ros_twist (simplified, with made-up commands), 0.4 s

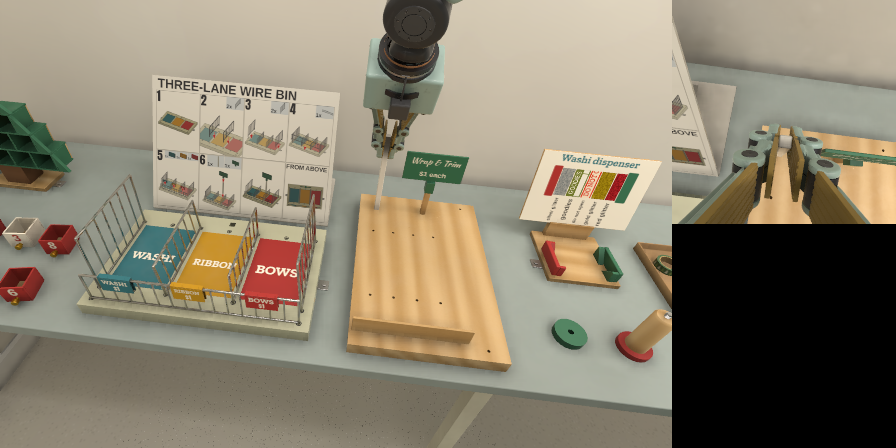R 867 -87 172, 32 -29 -90, -68 -73 0, 11. Camera 373 439 603, 57 -46 -68, -59 -80 6

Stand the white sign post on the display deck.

twist: {linear: {x: 0.000, y: 0.009, z: 0.130}, angular: {x: 0.00, y: 0.00, z: 0.00}}
gripper: {position: 0.000}
